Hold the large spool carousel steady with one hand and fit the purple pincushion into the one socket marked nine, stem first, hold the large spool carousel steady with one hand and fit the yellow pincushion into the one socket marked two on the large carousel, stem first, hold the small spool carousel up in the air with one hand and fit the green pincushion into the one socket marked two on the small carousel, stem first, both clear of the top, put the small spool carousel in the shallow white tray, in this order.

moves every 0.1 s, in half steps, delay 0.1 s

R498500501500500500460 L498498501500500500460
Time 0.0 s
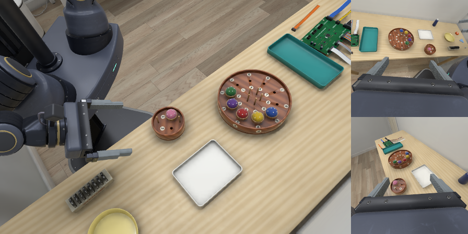C560 R463627317583550525524509403110e375532318 L507608440525566429412485455110e424533466

R514504504500500500460 L502506487499502498460
R537510510500498500460 L510520468499506498460
R564520514498496501500 L518536445498510496500
R585526519497496499500 L525548428497514495500
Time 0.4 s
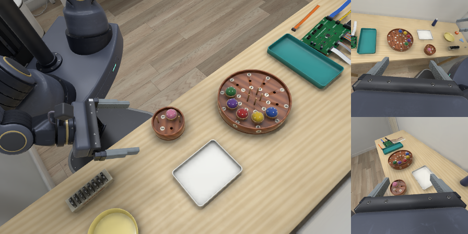C560 R471629319582550526526508404098e382534311 L509612434523565427410486459095e429534467

R594530523497496499460 L527552418497516495460
R597532525496496500460 L527554415497516495465
R597530525496496500460 L527554415497516495500
R597530525498496501460 L527554415496516493500
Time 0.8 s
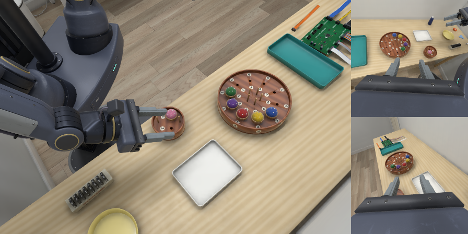C560 R492637324581551528529506404040e403540301 L515624415516563424405489471045e445539469

R597530525497496499500 L527554415496516493500
R600530526496496500500 L527556413497516495500
R598528523496496500500 L527554415497516495500
R599530524497496499500 L528556413496516493500
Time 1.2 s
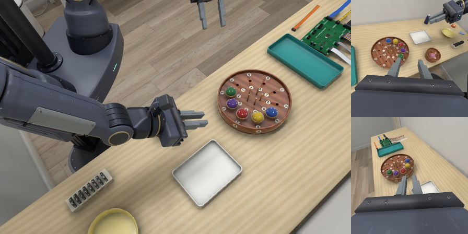C560 R514643329580552530532504405014e423549299 L522637396508560421402492484045e464548466

R601532523497496499500 L529556414496516493500
R599530524497496499500 L527554415496516493500
R596528524497496499500 L526554416496516493500
R601528523496496500500 L527556413497518495500
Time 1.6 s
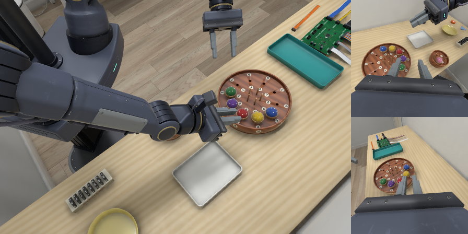C560 R536651335579553532536503407014e440561301 L528649378501558418400496497045e481561458

R601530523496496500500 L528558420497516495500
R596530524498496501500 L525558428497514495500
R594532523497496499500 L518554448497510495500
R592534515497498499500e537662455 L508550473
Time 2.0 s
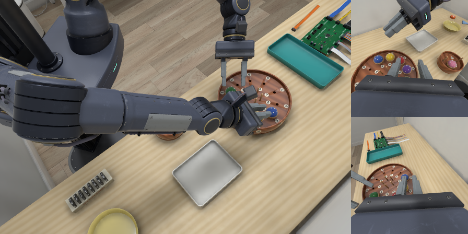C560 R558658341577554534539501408014e452583296 L534662362493556418400500508045e492576447

R566538508e527636479 L501532493
R534544500e520588499
R510530497499500498500e507544501
hold
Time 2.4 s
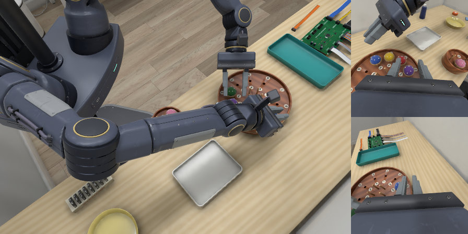C560 R567667342577555534540501408014e456603294 L534666361494556417400500508045e494579447

L498500501
hold
hold
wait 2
R495496503 L498496501
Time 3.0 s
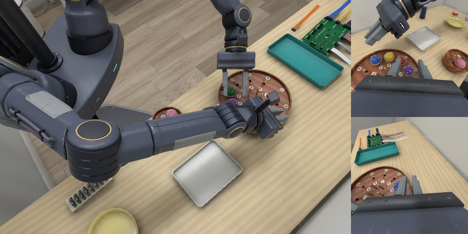C560 R567667342577554533540500408014e456603294 L534667361494556417400500508045e494579447

hold
hold
hold
R497520499 L496520500
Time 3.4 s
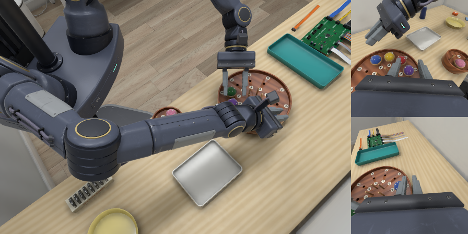C560 R567667342577554533540500408014e456602294 L534666361494556417400500508045e494579447

R495540498 L493540499500502500500
R496550500 L496550500
R497544499499500498500 L498546501
R496540500 L498540501
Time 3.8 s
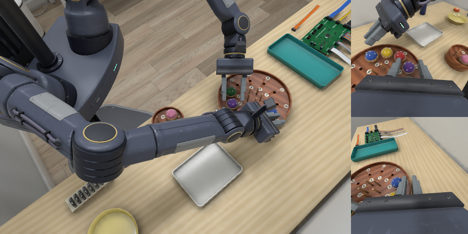C560 R567676342577554533540500408014e457609295 L533676361493556418400500509045e497587446

R496530502 L497530499
R498514501 L497514499
L498504501
R496498500
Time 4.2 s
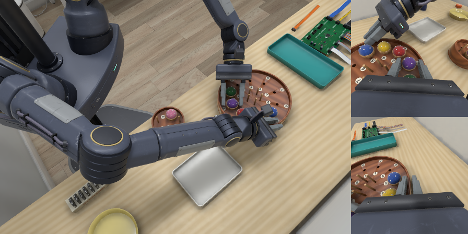C560 R567681342577554533540500408014e457612295 L533681361493556417400500509045e498590446

L498498501500500500491
hold
hold
hold
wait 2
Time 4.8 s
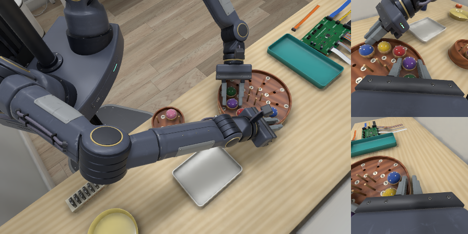C560 R567681342577554533540500408014e457612295 L533680361493556417400500509039e498590446

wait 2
L498480501
L498462501
L497452499
R496498502500500500486 L498450501500500500490
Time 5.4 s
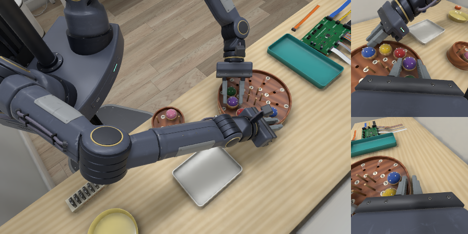C560 R567681342577554533540500408014e457612295 L533675361493556417400500509039e496585446

L502436504500498500490
L507426512500494500490
L523444535500482500500
L542472557498472501500
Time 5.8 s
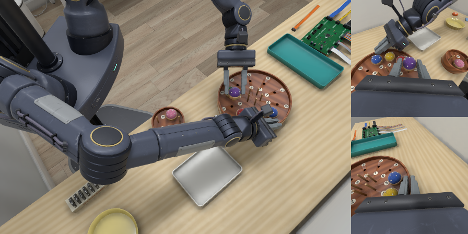C560 R566681342577554534540500408006e457612295 L535662363496556417400500505039e491575449

L553490569498468501500
R498498501500502500500 L554496571500466500500
L550500569500466500500
L545506564500470500500
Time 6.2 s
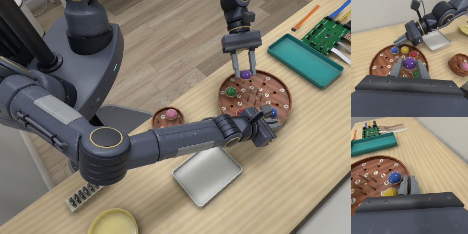C560 R566681342577554533540499408006e457611295 L546660378516556419402499480038e489573458

L533528546500478500500
L518546525499488498500
R500498500 L506550511
L500540504502498499500
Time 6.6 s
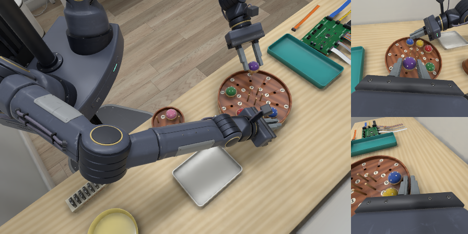C560 R566681342577554533540499408006e457612295 L553667386527555421406499467038e491580463

L497520499
L497506499
hold
hold
